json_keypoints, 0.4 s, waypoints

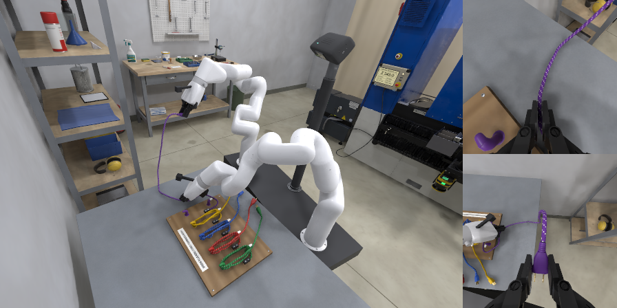R 472 -333 380, 54 14 -83, 25 -97 0, 23. L 567 -69 55, 50 -36 -79, -59 -81 -1, 6. Camera 770 698 858, -41 -72 -56, -89 45 8
{"right": {"points": [406.7, -349.7, 479.5, 466.7, -311.7, 380.4, 477.4, -353.7, 380.2]}, "left": {"points": [507.2, -26.7, 149.3, 559.7, -79.9, 54.6, 574.9, -58.9, 54.8]}}

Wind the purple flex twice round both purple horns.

{"right": {"points": [438.1, -371.8, 562.2, 510.0, -344.4, 469.5, 514.6, -363.8, 469.5]}, "left": {"points": [565.0, -10.9, 160.9, 609.6, -70.8, 66.5, 623.9, -56.7, 66.5]}}
